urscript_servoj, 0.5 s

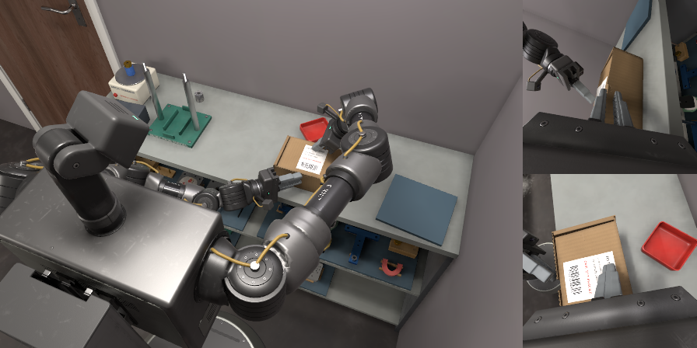R joints 87 20 -113 47 -50 41 39, 681 -192 101, 0 53 -85, 100 1 0, 0. L joints 42 5 -92 81 31 -21 -40, 556 -172 80, 69 -71 -11, -16 0 -99, 13. Torso joints 739. Base. Camera -173 -398 1123, 54 26 -80, 38 -92 -4
servoj([1.5254, 0.3527, -1.9752, 0.8123, -0.8744, 0.7225, 0.6767]) # right
rq_move(255) # right
servoj([0.7322, 0.0800, -1.6129, 1.4088, 0.5336, -0.3719, -0.7063]) # left
rq_move(224) # left
set_torso([0.739])
set_base([0.000, 0.000, 0.0000])

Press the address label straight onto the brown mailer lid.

servoj([1.5222, 0.5171, -1.8905, 1.1648, -0.8554, 0.5222, 0.7840]) # right
servoj([0.7414, 0.0892, -1.6165, 1.3765, 0.4915, -0.3096, -0.6690]) # left
set_torso([0.738])
set_base([0.000, 0.000, 0.0001])
